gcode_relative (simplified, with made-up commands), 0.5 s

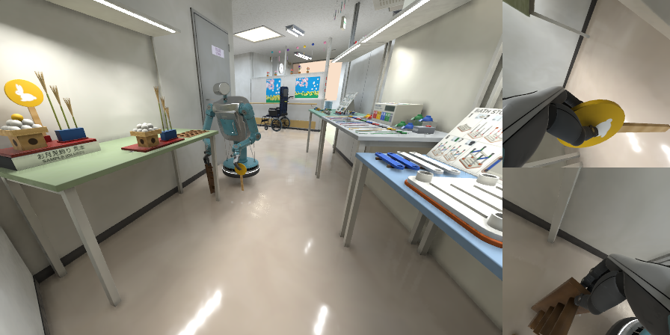R 431 -130 334, 6 25 -97, -8 -96 -26, 6, tips 15 33 124, 21 53 125, 3 54 124. L 395 296 366, -14 49 -86, -96 -28 0, 3, tips 16 -34 124, 25 -51 125, 4 -54 125. Base. Camera 1714 1337 1036, -77 -53 -37, -56 83 -1

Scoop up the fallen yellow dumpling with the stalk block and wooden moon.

T1 G91 G1 X-23.4 Y-17.9 Z-4.9 A9.0 B-1.4 C-5.2 S0.0
T2 G91 G1 X0.0 Y0.0 Z0.0 A0.0 B0.0 C0.0 S0.0
